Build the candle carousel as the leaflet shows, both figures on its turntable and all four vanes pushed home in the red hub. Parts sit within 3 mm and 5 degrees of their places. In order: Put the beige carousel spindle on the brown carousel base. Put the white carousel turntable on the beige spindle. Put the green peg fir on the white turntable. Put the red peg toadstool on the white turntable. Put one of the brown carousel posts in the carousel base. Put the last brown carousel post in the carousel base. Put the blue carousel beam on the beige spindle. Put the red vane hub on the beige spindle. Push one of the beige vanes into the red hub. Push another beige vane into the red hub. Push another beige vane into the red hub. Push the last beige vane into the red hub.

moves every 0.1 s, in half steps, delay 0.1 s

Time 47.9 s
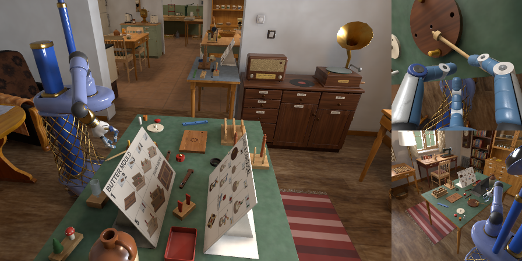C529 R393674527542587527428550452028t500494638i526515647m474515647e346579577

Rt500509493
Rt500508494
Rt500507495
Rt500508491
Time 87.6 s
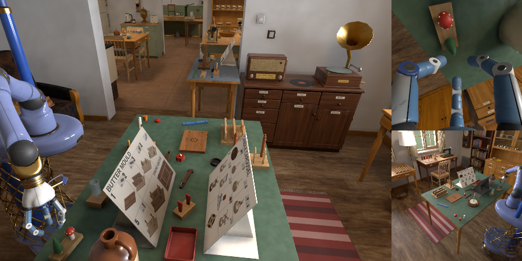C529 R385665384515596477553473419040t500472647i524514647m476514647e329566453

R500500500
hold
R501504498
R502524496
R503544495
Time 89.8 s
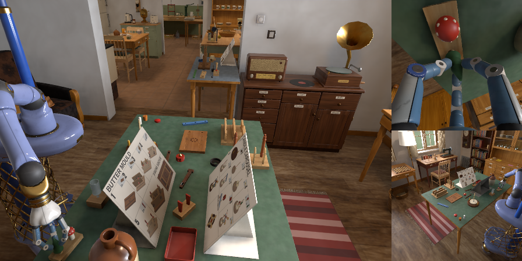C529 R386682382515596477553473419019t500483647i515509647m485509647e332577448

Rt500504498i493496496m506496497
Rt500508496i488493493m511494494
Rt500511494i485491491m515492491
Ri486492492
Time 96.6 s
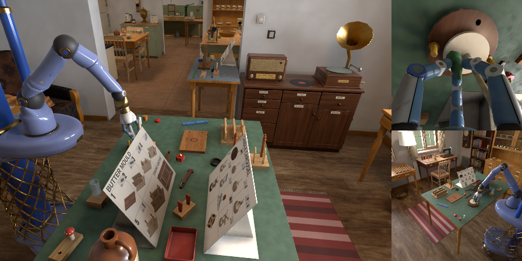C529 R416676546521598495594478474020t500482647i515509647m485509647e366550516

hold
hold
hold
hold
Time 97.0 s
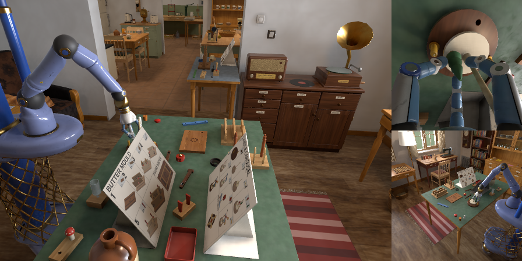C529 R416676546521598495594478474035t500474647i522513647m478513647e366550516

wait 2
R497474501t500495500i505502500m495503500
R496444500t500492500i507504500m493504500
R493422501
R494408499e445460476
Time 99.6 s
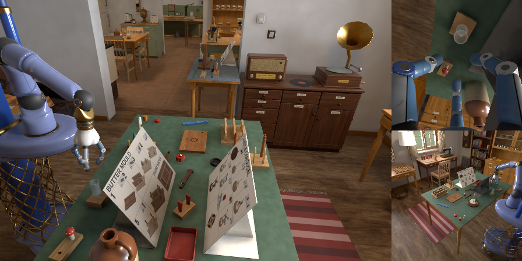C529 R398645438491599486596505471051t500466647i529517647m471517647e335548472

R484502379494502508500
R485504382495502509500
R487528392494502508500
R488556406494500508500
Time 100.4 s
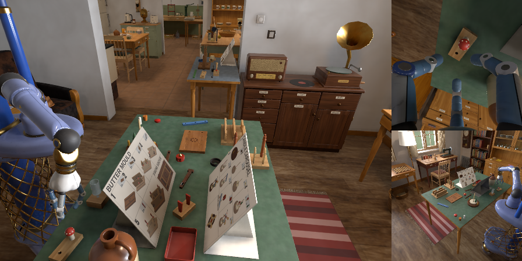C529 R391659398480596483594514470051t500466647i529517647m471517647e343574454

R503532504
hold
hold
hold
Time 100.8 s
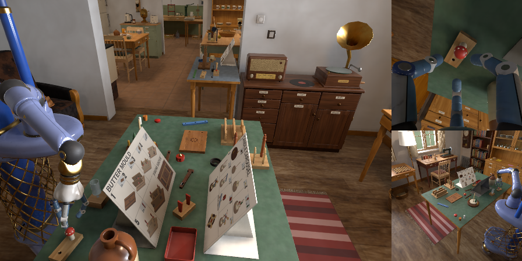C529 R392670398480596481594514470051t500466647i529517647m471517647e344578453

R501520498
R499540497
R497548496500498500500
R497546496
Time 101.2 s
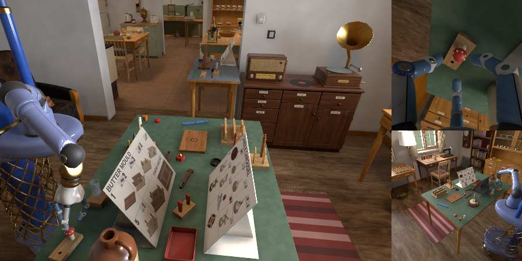C529 R392673398480596481594514470051t500466647i529517647m471517647e344580452

R497542496
R499532497
R498518499
hold
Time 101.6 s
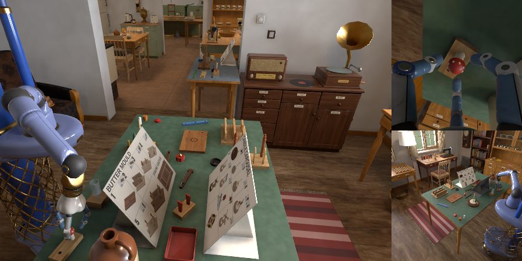C529 R391684397480596481595514471051t500466647i529517647m471517647e346585451

hold
hold
Rt500505500i495497500m505497500
hold
Rt500505500i495497500m505497500
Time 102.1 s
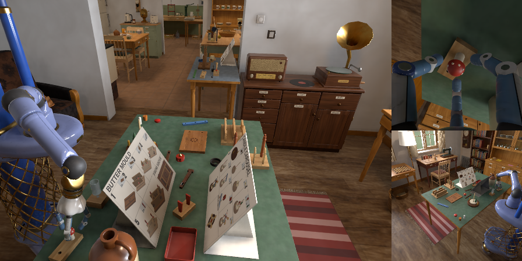C529 R391684397480596481595514471049t500467647i528517647m472516647e346585451

Rt500505500i495497500m505497500
Rt500505500i495497500m505497500
Rt500505500i494496500m505497500
Rt500505500i494496499m505497500
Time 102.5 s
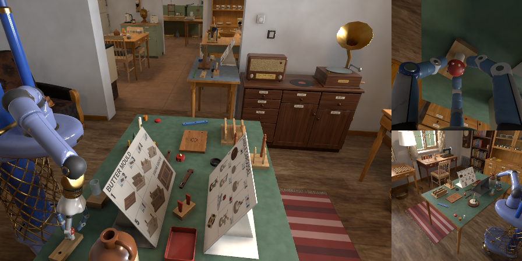C529 R391684397480596481595514471034t500474647i522513647m478512647e346585451

Rt500505500i494496499m505497500
Rt500501500i498499499m502499499
Rt500504498i494497497m506496497
Rt500507496i490494494m510494494
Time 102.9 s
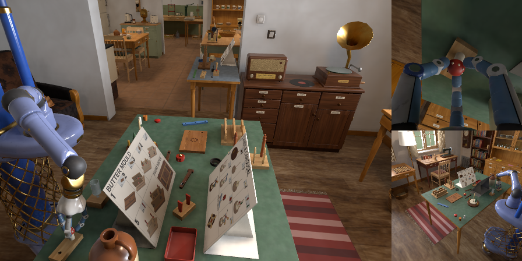C529 R391684397480596481595514471027t500478647i518510647m481511648e346585451

Rt500509496i488493494m512493494
Ri489494495
Rm511494495
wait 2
R500474500
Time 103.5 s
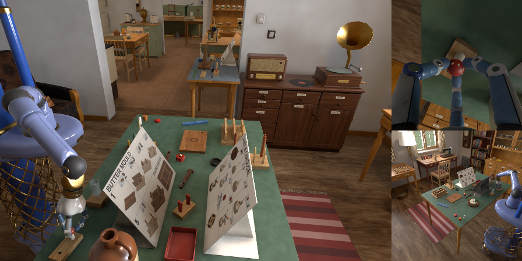C529 R391684397480596481595514471025t500478646i517510646m482510646e346585451

R500444500
R499414502
R499394502e479448514
R502382501e480450517
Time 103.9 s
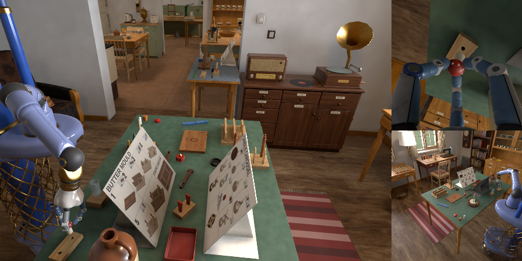C529 R391673397480596481595514471025t500478646i517510646m482510646e344579453

R501380503e487452520
R504382513e491452527
R509386530500502500500e493452530
R516400556500504500500
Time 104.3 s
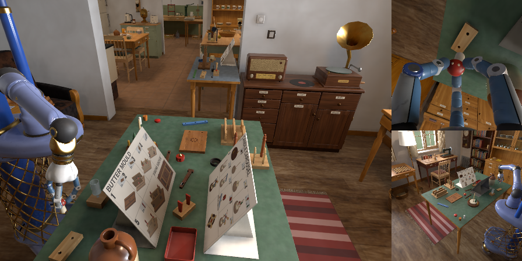C529 R391647398481596481595513471025t500478646i517510646m482510646e340567457

R524420580502506501500
R529448599502506501500
R533470610502506501500
R535488615502508501500
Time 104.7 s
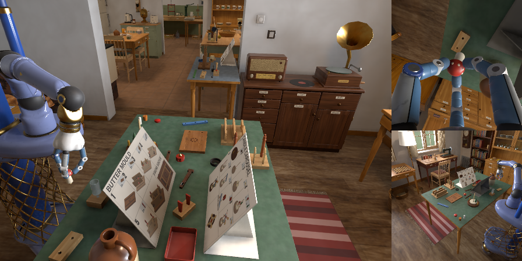C529 R396630414480596481594513467025t500478646i517510646m482510646e340555467

R535498618502508501500e515476537
R537500619502508501500e515480535
R535500618502508501500e520484535
R535502618502508501500e522488536
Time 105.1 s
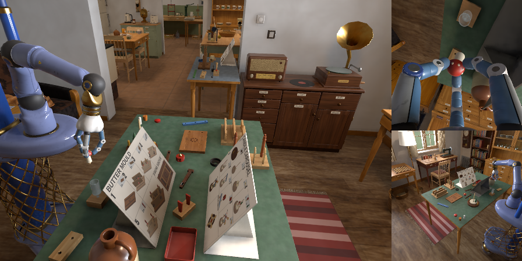C529 R404628440479596482592513462025t500478646i517510646m482510646e342549476

R534502617502508501500e524492535
R534500617502508501500e527496534
R534498617503508499500e529498535
R535500615501506498500e532502535
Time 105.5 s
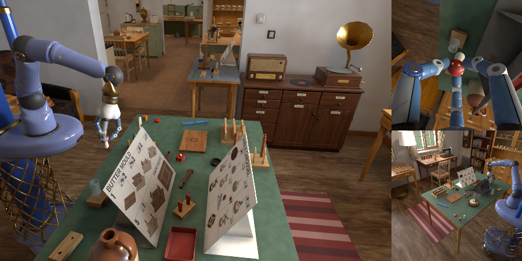C529 R411628466477596483589513456025t500478646i517510646m482510646e348547484

R535500615500506500500
R534500617502508501500
R534500617503508499500
R533500614503508499500
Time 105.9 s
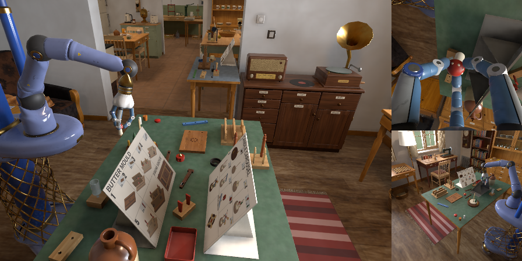C529 R419628492477596484587513452025t500478646i517510646m482510646e356548493

R535500615501508498500e545524539
R534500617500506500500
R535502615500506500500
R533510614501508498500
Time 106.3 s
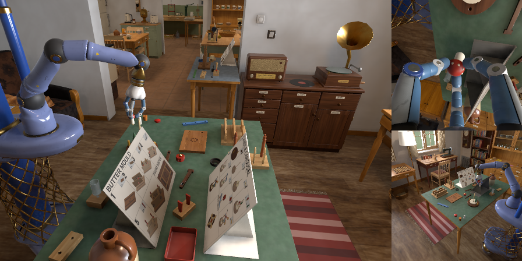C529 R426628514476596486584513447025t500478646i517510646m482510646e366553503

R531524609503508499500
R526554588
R520586565501504498500t500509496i490494496m510493495e539552529
R512606533e531548510
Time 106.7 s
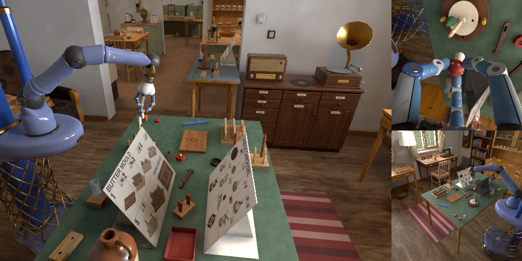C529 R434634541475596487581513443025t500478646i517510646m482510646e376562516

R504616509e526542498
R500616500e523542494
R499608497e522542496
R499586497e517536498
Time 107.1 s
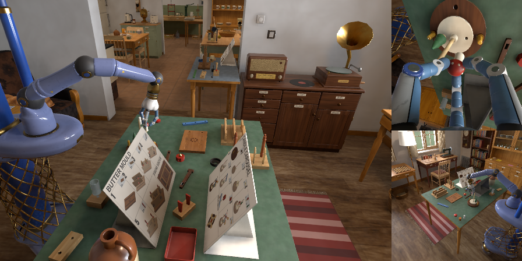C529 R435659545475596487580513442025t500479646i517510647m482510646e383573518

R501558498e513526498
R500528500
hold
R499500497
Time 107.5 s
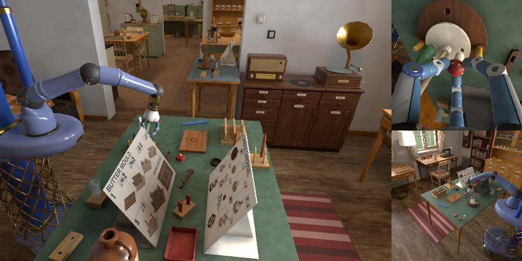C529 R435673545475596488580513442025t500479646i517510647m482510646e385579518

hold
hold
R500502500
R500508500503500499500
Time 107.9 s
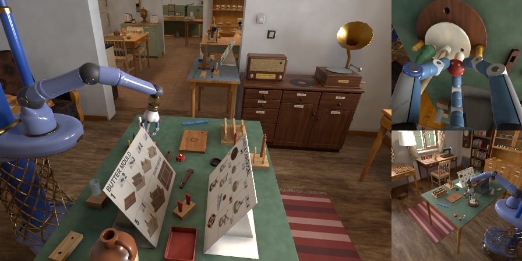C529 R435673545476596488580513442025t500479646i517510647m482510646e385579517

R500512500
R500512500
R499512502
R499514502
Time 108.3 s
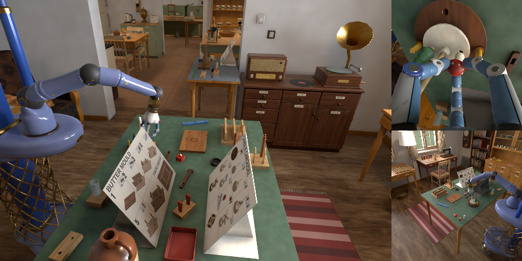C529 R435675545476596489580513442025t500479646i517510647m482510646e386580517

R498514499
R501512498
hold
R500502500
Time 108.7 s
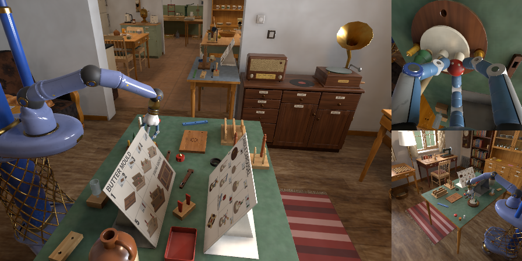C529 R435678545476596489580513442025t500479646i517510647m482510646e386582517

hold
hold
Rt500506497i492495496m508495496
Rt500502499i497498499m503498499
Rt500499500i501500500m499500500
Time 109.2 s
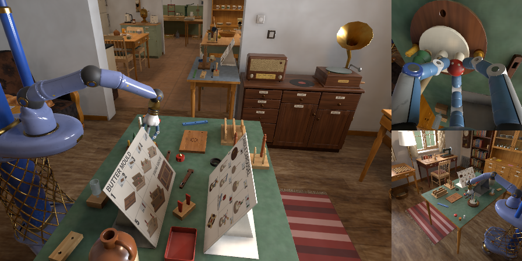C529 R435678545476596489580513442025t500478646i517510647m482510646e386582517

Rt500499500i501501500m499501500
Rt500499500i502501500m498501500
Rt500498500i502501500m498501500
Rt500494500i506504500m495503500
Rt500493500i507504500m494504500
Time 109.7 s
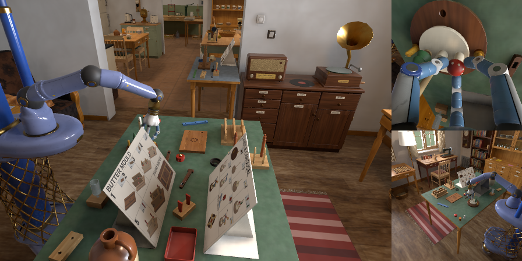C529 R435678545476596489580513442030t500476646i519511647m480511647e386582517

Rt500496500
hold
hold
hold
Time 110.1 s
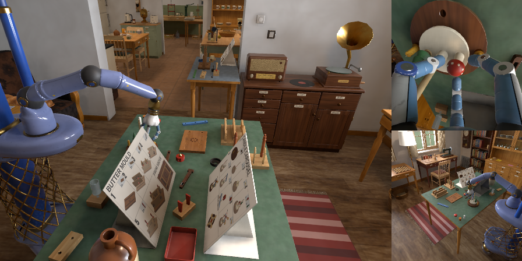C529 R435678545476596489580513442044t500470646i526515647m474515647e386582517

R502474501
R505446503
R507422504
R507406504
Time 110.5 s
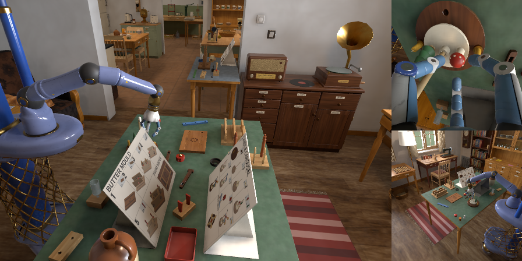C529 R436670546476597489580513442044t500470646i526515647m474515647e385579517

R504392502e481460501
R499386506500500500500e478460502
R493394530501500498500e478462516
R486410561503500495500e479464527
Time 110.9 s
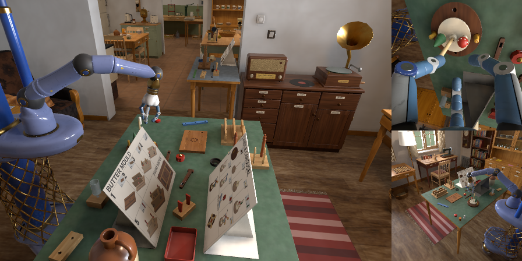C529 R437647547477597489581512442044t500470646i526515647m474515647e381569518

R480444589504500493500e483472536
R477478610505500491500e488486544
R476496619506502488500e490490549
R475498620506502488500e489494551
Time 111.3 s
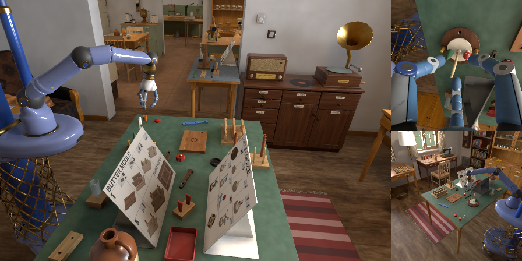C529 R432637568484598492581509442044t500470646i526515647m474515647e377563526

R474498619506500488500e493500553
R475500618506500488500
R476500614506500488500
R477500605506500488500
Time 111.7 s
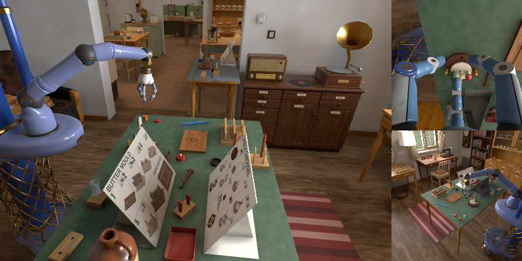C529 R427637594493600496581503442044t500470646i526515647m474515647e375563538

R481500583507500490500
R488500557505500494500
R494498529
R498500508501500498500
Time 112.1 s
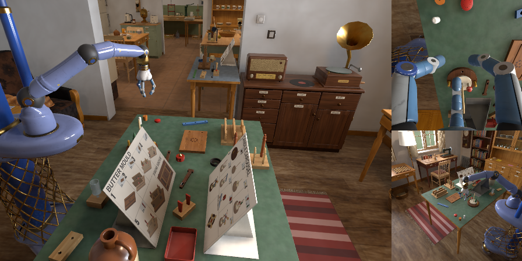C529 R424637611499600499582500442044t500470646i526515647m474515647e373565549

hold
hold
hold
R500498500 B500502500
B500505500
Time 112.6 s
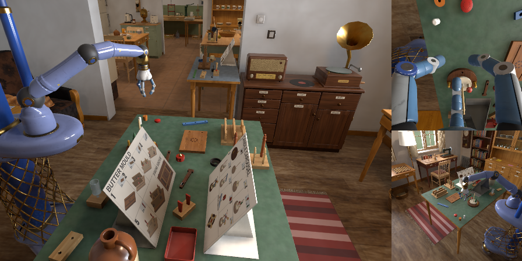C529 R424637611500600500582500442044t500470646i526515647m474515647e373565549

B500509500
B500513500
B500517500
B500520500
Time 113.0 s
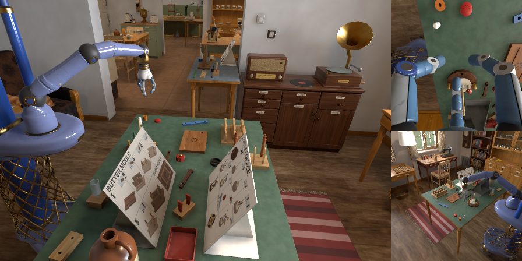C529 R424637615500600500582500442044t500470646i526515647m474515647e373565553

B500524500
B500527500
B500530500
B500533501
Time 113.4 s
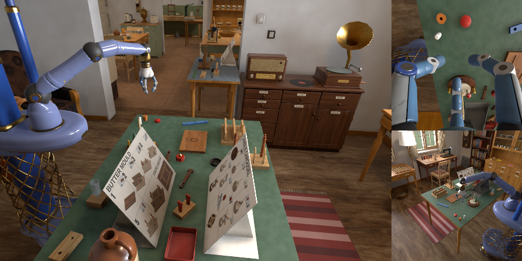C529 R425637625500600500582500442044t500470646i526515647m474515647e374565563

B500536501
B500539500
B501542500
B501544500
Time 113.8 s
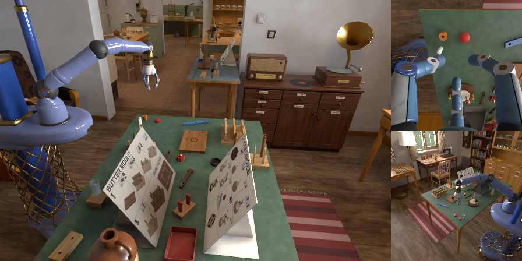C529 R427637641500600500582500442044t500470646i526515647m474515647e375565579

B500545500
B500546500
B500548501
B500550501
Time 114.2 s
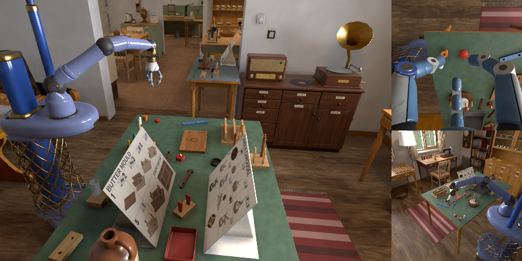C529 R429636661500600500582500442044t500470646i526515647m474515647e377565599

B500551500
B500551500
B500551500
B500551500
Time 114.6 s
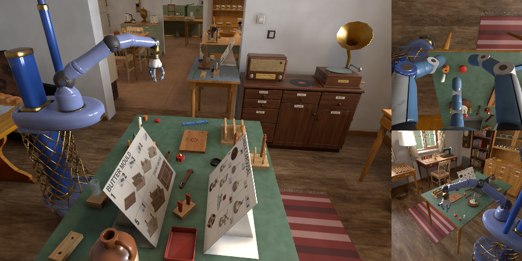C529 R431637684500600500582500442044t500470646i526515647m474515647e379565621

B500550501
B500549501
B500549500
B501548500
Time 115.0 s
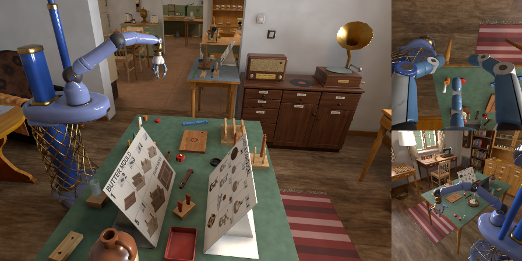C529 R432637706500600500582500442044t500470646i526515647m474515647e381565644

B501546500
B500544500
B500542500
B500540501
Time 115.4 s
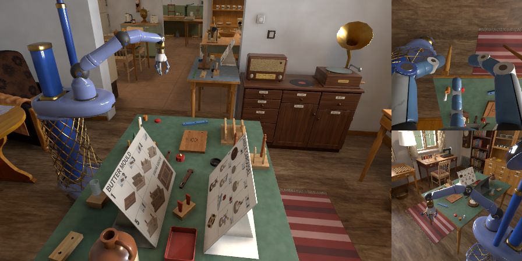C529 R435637726500600500582500442044t500470646i526515647m474515647e383565664

B500538501
B500535500
B500532500
B500529500
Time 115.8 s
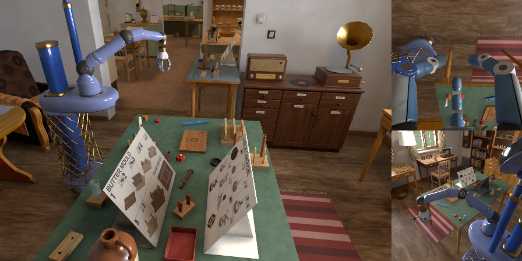C529 R436637743500600500582500443044t500470646i526515647m474515647e385565681

B500526500
B500522500
B500518500
B500515500
